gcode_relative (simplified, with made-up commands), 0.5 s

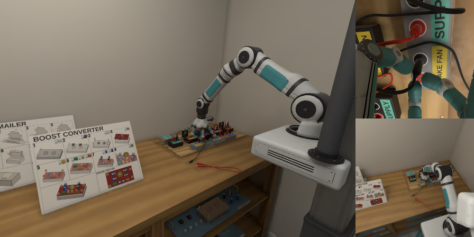R 692 -27 76, 12 -7 -99, -49 86 -12, 18, tips 0 -17 133, 112 -36 130, 10 13 133, -10 14 133, -113 -37 129. Base. Camera -201 865 570, 76 -59 -28, -61 -79 4

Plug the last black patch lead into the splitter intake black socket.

G91 G1 X0.5 Y-0.3 Z0.1 A0.0 B0.0 C0.0 S2.3
M100 (thumb) 0.0 6.6 -0.1
M100 (middle) -0.3 -0.6 -0.6
M100 (ring) 3.3 -6.3 0.0
